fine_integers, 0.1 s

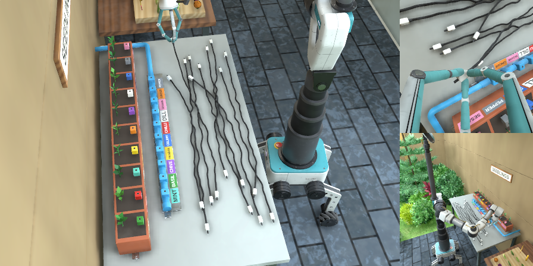R 616 -232 950, -9 34 -94, 68 71 19, 9, tips 0 -12 197, 6 5 198, -13 4 198. Base. Camera 507 1366 2294, 0 -62 -78, -100 1 0
61584,-23156,95010,-10403,-27142,-4237,890,0,-1161,19703,582,457,19755,-1286,426,19822,0,0,0

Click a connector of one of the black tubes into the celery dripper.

62342,-24752,90496,-10542,-26933,-3795,1205,-200,660,18999,-513,-242,19255,1439,-1858,18119,4,0,0
